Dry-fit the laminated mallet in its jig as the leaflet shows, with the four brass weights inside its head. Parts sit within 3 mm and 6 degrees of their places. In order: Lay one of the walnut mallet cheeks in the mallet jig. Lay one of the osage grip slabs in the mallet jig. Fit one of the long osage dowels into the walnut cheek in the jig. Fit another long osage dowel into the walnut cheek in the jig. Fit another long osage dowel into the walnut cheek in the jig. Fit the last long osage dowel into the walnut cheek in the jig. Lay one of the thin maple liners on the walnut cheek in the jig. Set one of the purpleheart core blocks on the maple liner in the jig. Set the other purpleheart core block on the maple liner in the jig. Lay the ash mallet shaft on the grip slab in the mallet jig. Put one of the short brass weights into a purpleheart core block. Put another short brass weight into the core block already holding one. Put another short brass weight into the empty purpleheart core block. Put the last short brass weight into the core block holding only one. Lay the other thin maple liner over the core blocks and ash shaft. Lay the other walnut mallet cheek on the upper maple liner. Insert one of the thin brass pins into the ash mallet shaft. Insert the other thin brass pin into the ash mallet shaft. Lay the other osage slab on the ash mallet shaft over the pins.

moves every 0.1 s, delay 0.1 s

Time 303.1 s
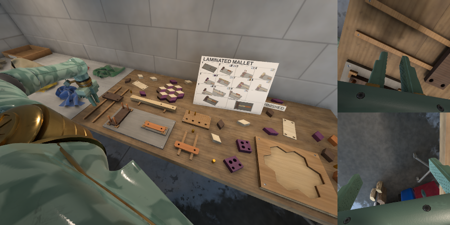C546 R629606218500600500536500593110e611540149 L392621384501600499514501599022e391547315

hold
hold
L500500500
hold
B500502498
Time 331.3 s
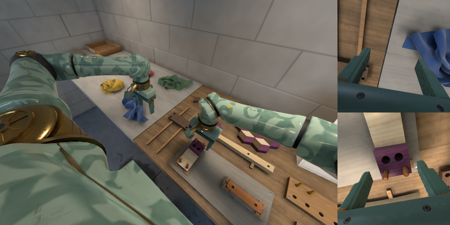C546 R535617319500600501427499568074e575542262 L472606358501600500425501566075e405541331

R525481478499506500500
R537490468500509500500
R546497461500512500500e550497467
R550501457499513500500e550498460
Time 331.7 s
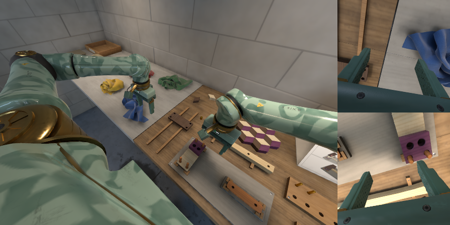C546 R549611307500600501436499577074e592536252 L472606358501600500425501566075e405541331

R551503456499514500500e547497455
R551502456499515500500e542496452
R552503456499516500500e538499449
R552503455499517500500
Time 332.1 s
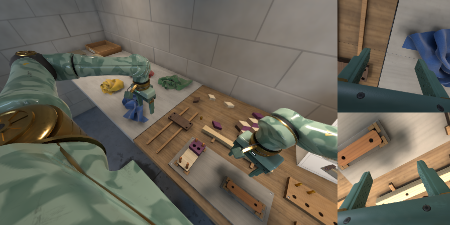C546 R571612288500600501454499589074e611535231 L472606358501600500425501566075e405541331

R551503456499517500500
R551502456499517500500
R551503456499517499500
R552503456499517499500
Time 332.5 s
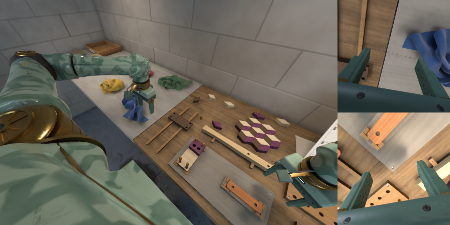C546 R590613271499600501475499597074e619535212 L472606358501600500425501566075e405541331

R552503455499518500500
R552502455499518500500
R551503456499517500500
R551503456499517499500
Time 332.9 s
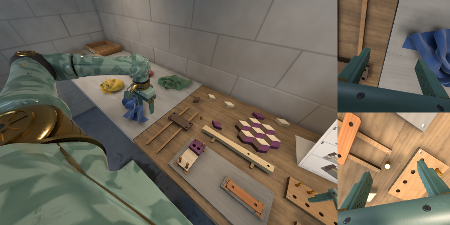C546 R615614250499600501504499600074e622536182 L472606358501600500425501566075e405541331

R552503455499517499500
R552502455499517500500
R552502456499516500500
R552503456499515499500
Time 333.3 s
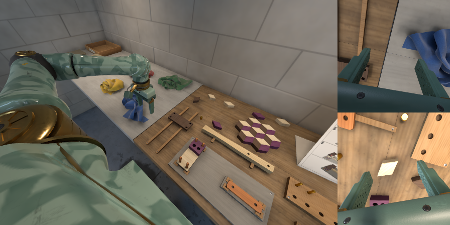C546 R637615231499600501528500596074e619538165 L472606358501600500425501566075e405541331

R551503456499515499500
R550504457499514500500
R548506459500512500500
R539511466500509499500e500502499 L500500500
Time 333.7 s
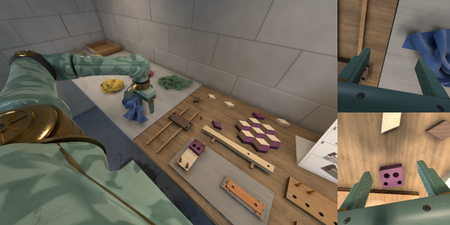C546 R658616213499600501547500588074e616540158 L472606358501600500425501566075e405541331

R525518478499506499500e501501504
R513516489499504499500
R505508495
hold
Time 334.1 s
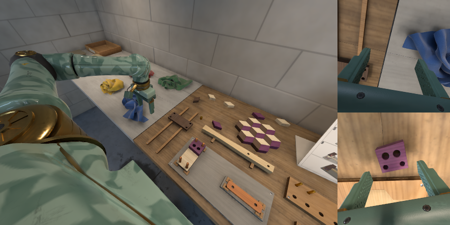C546 R665622207499600500553500585074e617541160 L472606358501600500425501566075e405541331

hold
hold
R499511500500499500506
R499522499
R499527499
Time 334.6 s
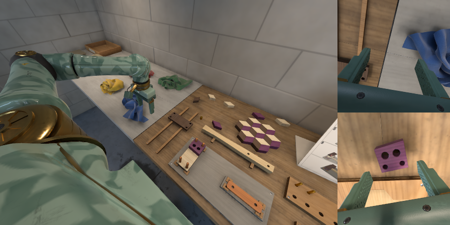C546 R665625207499600500552500585080e618542161 L472606358501600500425501566075e405541331

R499526499500500499500
R499522499
R499517499
R500509500
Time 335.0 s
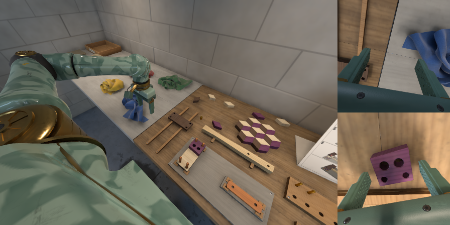C546 R665636206500600500552500585080e618545164 L472606358501600500425501566075e405541331

R500502500
hold
hold
hold
hold
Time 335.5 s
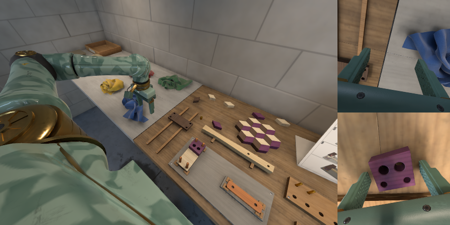C546 R665637206500600500552500585080e618546165 L472606358501600500425501566075e405541331

R500500500500500500460
R500500500500500500460
R500499500500500500460
R500499500500500500490
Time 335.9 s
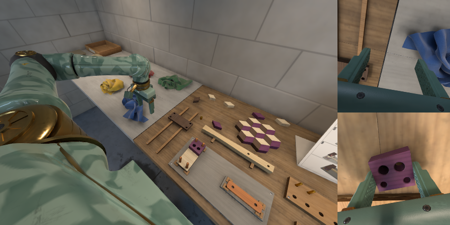C546 R665637206500600500552500585058e618546165 L472606358501600500425501566075e405541331

R499490500500500500490
R499474499500500500490
R498465501
R495466503500502500500
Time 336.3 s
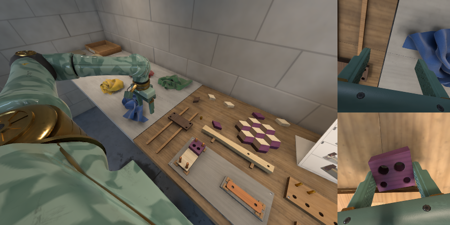C546 R664628206501600500552500585058e617543161 L472606358501600500425501566075e405541331

R485473511500506500500
R470480523500510500500
R457487532500513500500
R450492537500515500500e503495507
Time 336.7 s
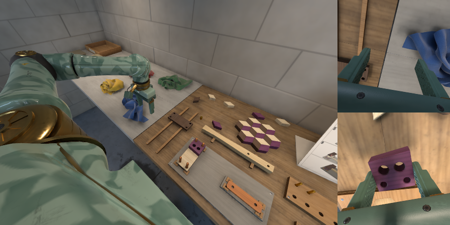C546 R652620215501600500563499577058e616540158 L472606358501600500425501566075e405541331

R448495539500517501500
R447495539500519501500
R446496539500520501500
R447495540501520501500
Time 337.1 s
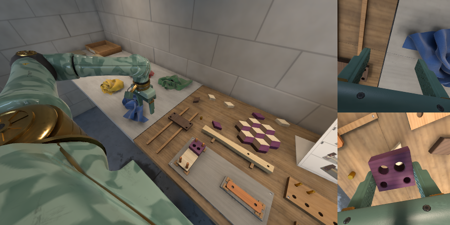C546 R630618233501600499582499557058e619539166 L472606358501600500425501566075e405541331

R447496540501520501500
R447496540500521501500e509498541
R447495540500522500500
R447495539501522500500
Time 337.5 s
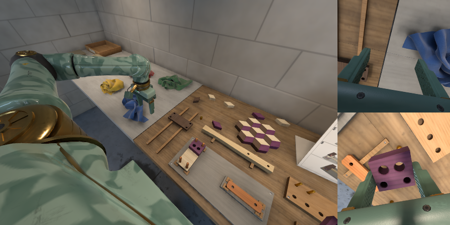C546 R607615250501600499596499529058e622539183 L472606358500600500425501566075e405541331

R447495539501522501500
R447495539501522501500
R447496540500522501500
R447496540500522501500
